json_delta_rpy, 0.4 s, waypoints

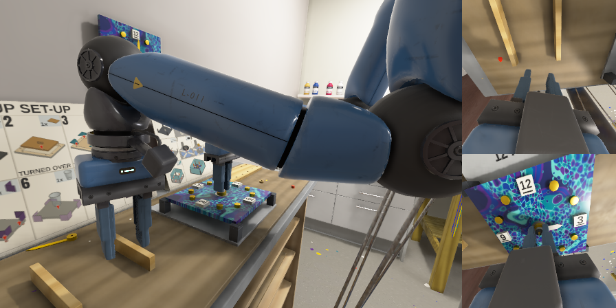R 436 0 931, 0 0 -100, -7 -100 0, 15. L 398 304 949, 0 0 -100, -32 -95 0, 34. Base. Camera 141 466 1136, 49 -85 -21, -86 -51 5

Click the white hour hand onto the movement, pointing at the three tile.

{"right": {"position": {"x": 0.0, "y": 0.1, "z": -17.5}, "grip": 0.00}, "left": {"position": {"x": 0.4, "y": 0.1, "z": -0.3}}, "base": {"forward": -0.1, "left": -0.1, "turn_left": 0.0}}
